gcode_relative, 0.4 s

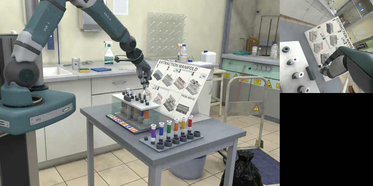R 294 526 181, 21 -3 -98, 15 99 0, 1, tips 15 35 124, 16 56 125, 7 45 64. Base. Camera 827 -632 464, -43 87 -25, 89 45 3

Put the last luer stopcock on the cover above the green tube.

G91 G1 X-89.3 Y-3.7 Z10.1 A0.1 B-0.2 C8.8 S0.0
